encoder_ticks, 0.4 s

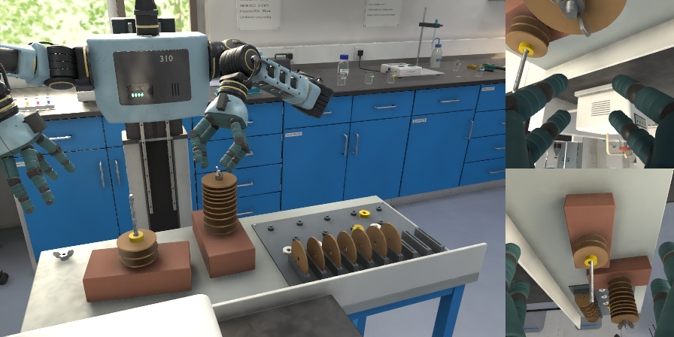R joints 119 56 -116 91 -57 73 38, 522 -231 224, 7 37 -93, -99 17 0, 112, tips 19 -66 131, 19 66 131, -19 66 131, -19 -66 131. L joints 64 41 -53 115 62 -78 -62, 533 68 236, 51 -40 -76, 59 81 -3, 36, tips 18 26 131, 19 -26 131, -19 -26 131, -19 26 131. Torso joints 679. Base. Camera 1255 -88 534, -87 28 -39, 31 95 0
3398,2681,723,3083,1397,2879,2482,112,19,-66,131,19,66,131,-19,66,131,-19,-66,131,2779,2516,1444,3361,2750,1157,1347,36,18,26,131,19,-26,131,-19,-26,131,-19,26,131,679,0,0,2048

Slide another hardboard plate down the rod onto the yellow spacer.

3398,2680,723,3083,1397,2879,2483,112,19,-66,131,19,66,131,-19,66,131,-19,-66,131,2742,2685,1511,3358,2792,1140,1357,36,18,26,131,19,-26,131,-19,-25,131,-19,26,131,679,0,0,2048
